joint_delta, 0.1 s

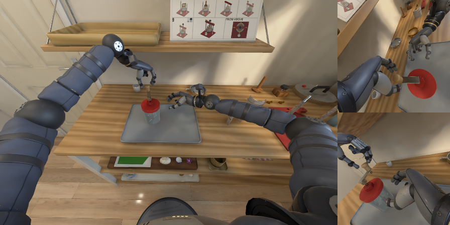R joints 64 53 -79 99 -93 14 -122, 599 -88 130, 0 89 -46, 100 0 0, 50, tips 15 14 124, 24 80 125, 6 79 125, -10 40 66, -21 39 60. L joints 84 18 -62 66 81 -75 -13, 655 25 228, 0 0 -100, -54 84 0, 41, tips 14 -18 124, 26 -73 125, 8 -76 125, -10 -42 59, -22 -40 54. Torso joints 702. Camera 130 -11 554, 68 -10 -72, -15 -99 0

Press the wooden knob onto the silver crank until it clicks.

R501524519506574519431499t500500500i500500500m500500500r500500500l500500500 L519511504520512481517505t501502500i499496500m499499500r500501504l501501504 T501
